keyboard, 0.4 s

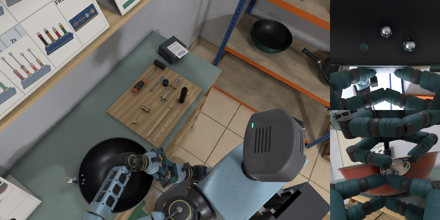R 52 1034 231, -95 -31 -9, -14 16 98, 0, tips 19 -7 109, 19 8 109, -19 6 111, -19 -7 112. L 91 998 264, 70 69 17, -22 -2 97, 20, tips 19 18 108, 19 -18 108, -19 -5 107, -19 5 107. Base. Camera 1090, 8 88 46, 100 -9 0

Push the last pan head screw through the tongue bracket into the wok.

R> a6 r1 s1 L> x15
